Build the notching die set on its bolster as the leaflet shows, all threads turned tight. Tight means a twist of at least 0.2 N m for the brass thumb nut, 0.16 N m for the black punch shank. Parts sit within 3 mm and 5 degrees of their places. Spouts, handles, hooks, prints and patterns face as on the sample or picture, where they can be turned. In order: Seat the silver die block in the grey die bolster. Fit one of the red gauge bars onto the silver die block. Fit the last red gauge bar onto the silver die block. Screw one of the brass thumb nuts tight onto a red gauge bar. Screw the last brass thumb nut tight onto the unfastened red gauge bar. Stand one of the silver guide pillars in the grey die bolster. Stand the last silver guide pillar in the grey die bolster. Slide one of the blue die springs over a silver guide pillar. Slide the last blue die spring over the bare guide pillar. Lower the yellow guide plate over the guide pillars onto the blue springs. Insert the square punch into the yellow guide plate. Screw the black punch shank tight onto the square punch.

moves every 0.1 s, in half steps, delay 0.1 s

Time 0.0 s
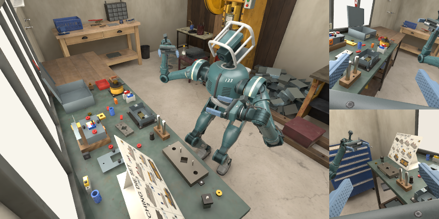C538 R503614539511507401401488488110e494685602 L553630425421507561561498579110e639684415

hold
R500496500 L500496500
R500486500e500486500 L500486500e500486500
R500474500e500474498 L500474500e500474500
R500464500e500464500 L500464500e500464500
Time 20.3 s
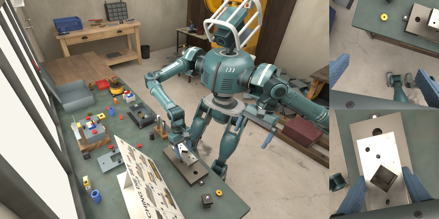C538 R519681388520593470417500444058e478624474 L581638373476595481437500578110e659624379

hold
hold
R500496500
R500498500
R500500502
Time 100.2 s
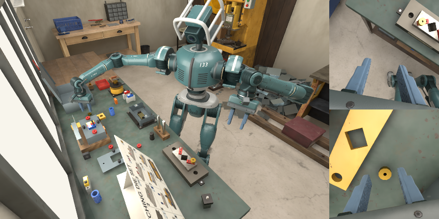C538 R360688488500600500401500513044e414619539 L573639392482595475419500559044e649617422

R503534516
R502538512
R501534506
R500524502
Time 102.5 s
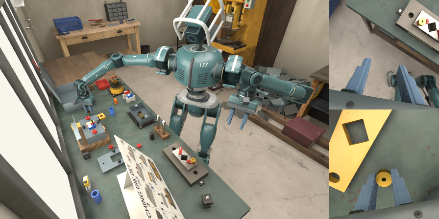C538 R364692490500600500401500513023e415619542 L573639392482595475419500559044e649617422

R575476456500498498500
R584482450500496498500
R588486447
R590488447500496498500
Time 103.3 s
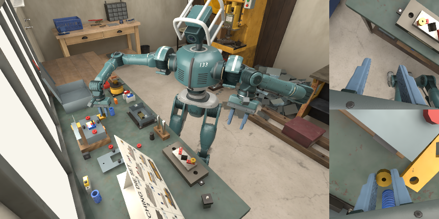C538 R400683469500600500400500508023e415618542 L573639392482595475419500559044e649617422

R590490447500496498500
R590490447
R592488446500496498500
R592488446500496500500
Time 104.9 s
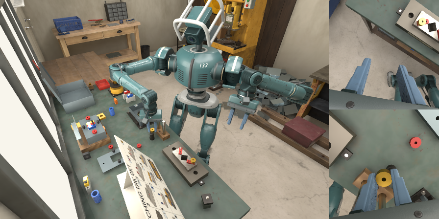C538 R480673422500600501400500498023e430612477 L573638392482595475419500559044e649617421

R590490447500496500500
R590490449
R588498449498498498500
R583508452498496500500
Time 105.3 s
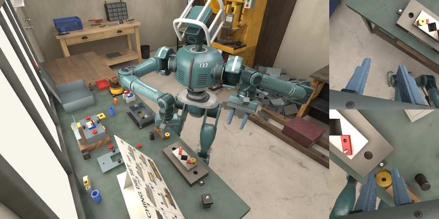C538 R500671410500600501400500495023e446612462 L573639392482595475419500559044e649617421

R564522462
R542532476
R520530488
R504522497
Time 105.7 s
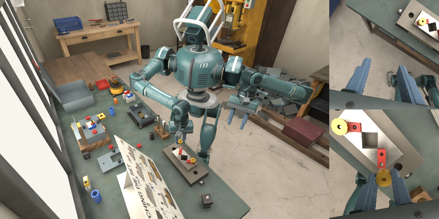C538 R515675402500600501400500494023e461615454 L573639392482595475419500559044e649617421

R498512498
R500504500
R500500500500498500500
hold
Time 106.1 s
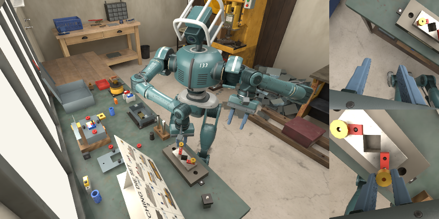C538 R515678401500600500400500494023e462617454 L573639392482595475419500559044e649617421

hold
R498504500
R498510500500500498500
R498514500
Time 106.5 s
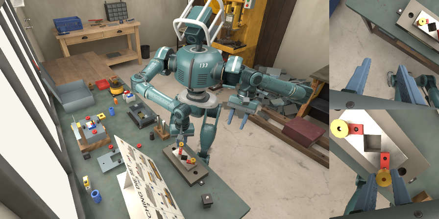C538 R515678401500600500400500493023e462617454 L573639392482595475419500559044e649617421

R498514500
R498512498
R498512498
R500510500
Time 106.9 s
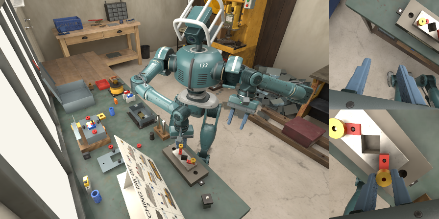C538 R515682401501600500400501493023e461618454 L573639392482595475419500559044e649617421

R500510500
R498506500
hold
hold
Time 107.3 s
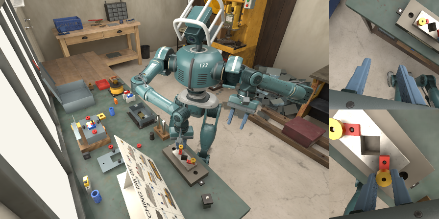C538 R515683401501600500400501493023e461619454 L573638392482595475419500559044e649617421

R500504500502540500500
R500504500502580500500
R500502500502594500500
R500502500502596500500
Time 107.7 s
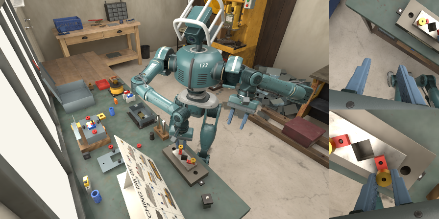C538 R515683401501600500405501530023e461619454 L573639392482595475419500559044e649617421

R500502500502596500500
R500502500502594502500
R500502500502594502500
R500502500502594500500
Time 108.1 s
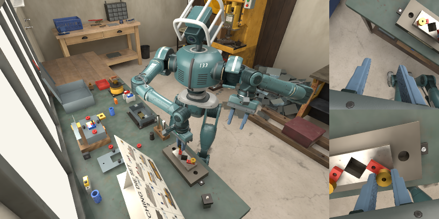C538 R515683401501600500449500586023e462619454 L573639392482595475419500559044e649617421

R500500500502594500500
R500500500502594500500
R500500500502596500500e504492497
R500500500502588500500
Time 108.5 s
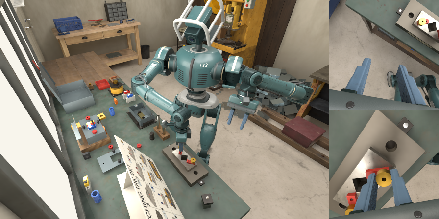C538 R515683401501600500518500598023e462619454 L573639392482595475419500559044e649617421

R500500500502554500500
hold
R500500500502504500500
hold
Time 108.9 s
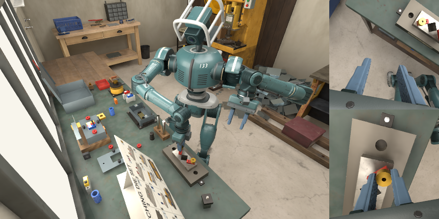C538 R515683401501600500549500587023e462618453 L573638392482595475419500559044e649617421

hold
R500500500500492500511
R500500500500478500500
R500500500502442498500
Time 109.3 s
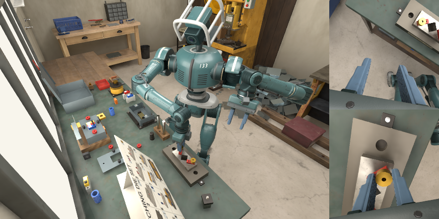C538 R515683401500600500545500589031e462618453 L573639392482595475419500559044e649617421

R500500500502408498500
R498500500500396500500
R498500500498392500500
R500500500498390500500
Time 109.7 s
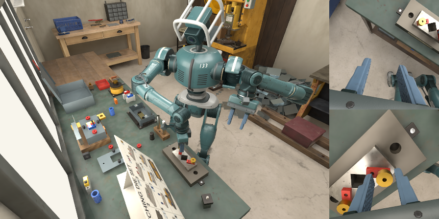C538 R515683401501600501480499598034e462619453 L573639392482595475419500559044e649617421

R500500500498392500500
R500500500500392500500
R500500500500392500500
R500500500500392500500
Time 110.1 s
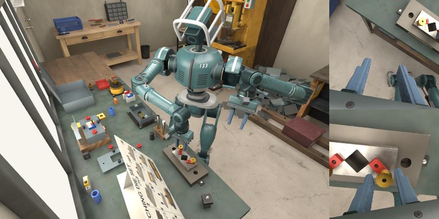C538 R515683401501600501414500551034e462619454 L573639392482595475419500559044e649617421

R500500500498390498500
R500500500498390498500
R500500500500392500500
R500500500500392500500
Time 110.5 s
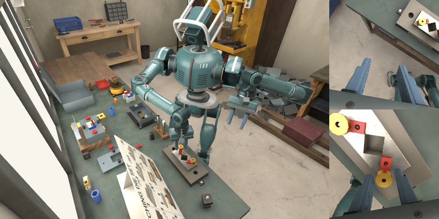C538 R515683401501600501404501471034e462619454 L573639392482595475419500559044e649617421

R500500500498390500500
R500500500498392500500
R500500500500392500500
R500500500500390500500
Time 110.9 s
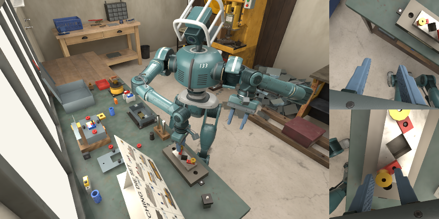C538 R515683401501600500456501410034e462620454 L573639392482595475419500559044e649617421

R500500500500390500500
R500500500500392500500
R500500500500392498500
R500500500500392498500
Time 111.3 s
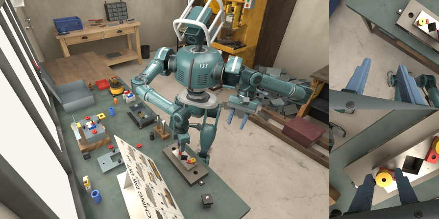C538 R515683401501600501537501407034e462620454 L573639392482595475419500559044e649617421

R500500500498392500500
R500500500498392500500
R500500500500390500500
R500500500500390500500
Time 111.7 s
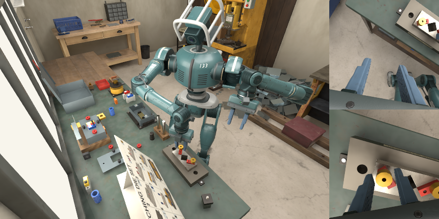C538 R515683401501600500593499464034e462620454 L573639392482595475419500559044e649617421

R500500500500392500500
R500500500500392500500
R500500500500398500500
R500500500498436500500
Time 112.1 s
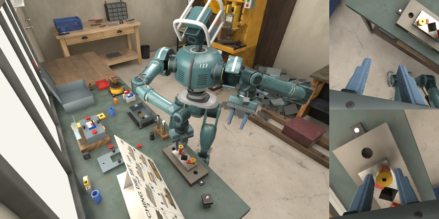C538 R515683401501600501590499544034e462620454 L573639392482595475419500559044e649617421

hold
R500500500500498500500
hold
R500500500500502500466
R500500500500508500500
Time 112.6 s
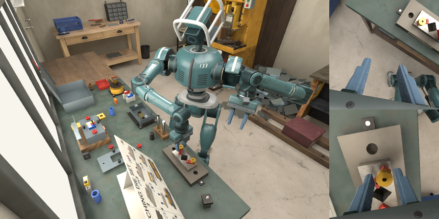C538 R515683401501600501580499560034e462620454 L573639392482595475419500559044e649617421

R500500500500520500500
R498500500500556500500
R498500500502592500500
R500500500502606500500
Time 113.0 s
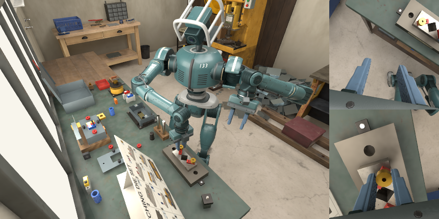C538 R515683401501600500591499541025e462620454 L573639392482595475419500559044e649617421

R500500500500608500500
R500500500500608500500
R500500500502610500500
R500500500502610500500
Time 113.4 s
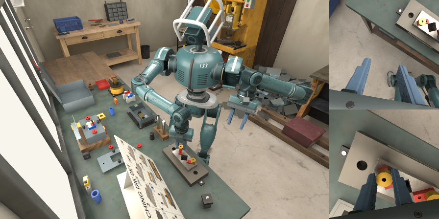C538 R515683401501600500593499462025e462620454 L573639392482595475419500559044e649617421

R500500500502608500500
R500500500500608500500
R500500500500610500500
R500500500502610500500e504492497
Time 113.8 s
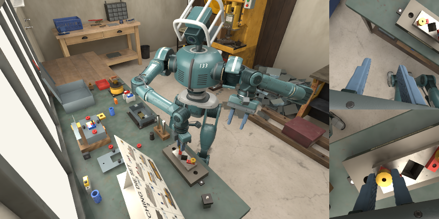C538 R515683401501600500535500406025e462620454 L573639392482595475419500559044e649617421

R500500500502608500500
R500500500502608500500
R500500500502608500500
R500500500502610500500
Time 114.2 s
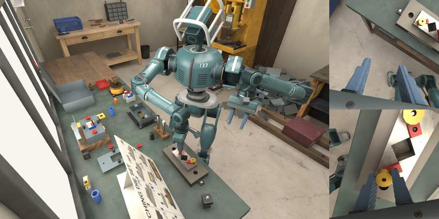C538 R515683401501600500454501411025e462619454 L573639392482595475419500559044e649617421

R500500500502610500500
R500500500502608500500
R500500500502608500500
R500500500502610500500
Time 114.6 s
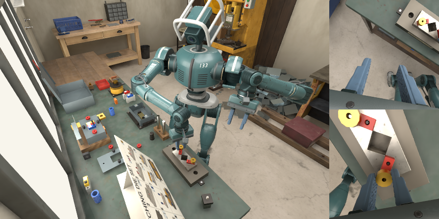C538 R515683401501600500404501474025e462619454 L573639392482595475419500559044e649617421

R500500500502610500500
R500500500502608500500
R500500500502608500500
R500500500502610500500
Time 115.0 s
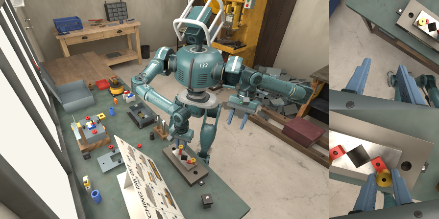C538 R515683401501600501415500553025e462619454 L573639392482595475419500559044e649617421

R500500500500610500500
R498500500500608500500
R498500500502608500500
R498500500502610500500
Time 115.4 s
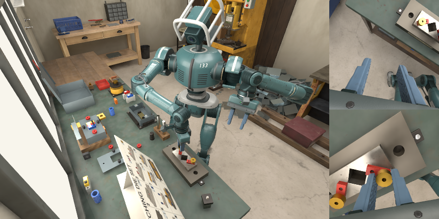C538 R515683401501600500482500598025e462619454 L573639392482595475419500559044e649617421

R498500500502602500500
R498500500502564500500
hold
hold
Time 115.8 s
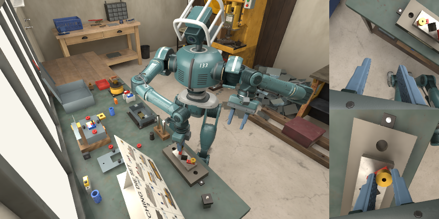C538 R515683401501600500548499588025e462619454 L573639392482595475419500559044e649617421

hold
R498500500502492502510
R498500500500478502509
R500500500500444500500
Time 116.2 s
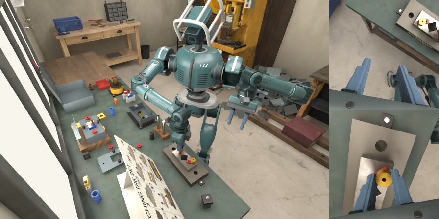C538 R515683401501600500548499588025e462619454 L573639392482595475419500559044e649617421

R502500500500408498500
R502500500500394500500
R500500500500392500500
R500500502500390500500
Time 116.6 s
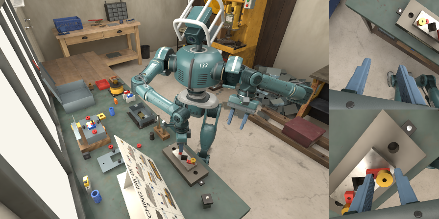C538 R515683401501600500490500600034e462619454 L573639392482595475419500559044e649617421

R500500500500392500500
R500500500498392500500
R500500500498390498500
R500500500500392500500
